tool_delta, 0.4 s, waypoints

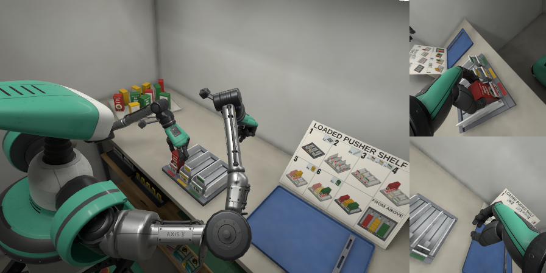R 138 491 646, -1 100 0, 70 1 72, 15, tips 16 32 124, 23 61 126, 7 62 125, -10 40 66, -21 39 60. L -75 675 754, 6 100 7, -70 -1 72, 39, tips 15 -20 124, 23 -74 125, 6 -74 125, -10 -43 56, -22 -42 51. Base. Camera 772, 4 60 80, 100 -6 0

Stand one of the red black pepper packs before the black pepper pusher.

R499500500500500500501t500500500i500500500m500500500r500500500l500500499 L502501506500502500485t503459484i498523494m499521492r500500500l500500500 B500500500
